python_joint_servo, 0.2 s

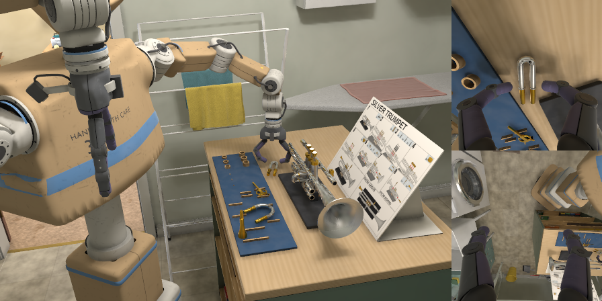R joints 163 27 -124 105 -84 60 27, 297 -258 480, 0 0 -100, -57 82 0, 126, tips 0 -74 146, 0 74 147. L joints 47 79 -76 69 -60 4 -88, 253 621 25, 0 -3 -100, 98 21 0, 45, tips 0 32 130, 0 -30 131. Torso joints 628. Base. Camera 728 -716 784, -40 80 -44, 91 42 -6
right.servo_j([2.838, 0.468, -2.166, 1.840, -1.466, 1.055, 0.473])
right.gripper.move(0.126)
right.move_thumb(0.000, -0.074, 0.146)
right.move_index(0.000, 0.074, 0.147)
left.servo_j([0.819, 1.374, -1.328, 1.205, -1.055, 0.071, -1.536])
left.gripper.move(0.045)
left.move_thumb(0.000, 0.032, 0.130)
left.move_index(0.000, -0.030, 0.131)
torso.move(0.628)
base.move(0.000, 0.000, 0.000)

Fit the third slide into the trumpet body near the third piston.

left.servo_j([0.792, 1.341, -1.339, 1.164, -1.014, 0.076, -1.544])
left.move_thumb(0.000, 0.031, 0.130)
left.move_index(0.000, -0.031, 0.131)
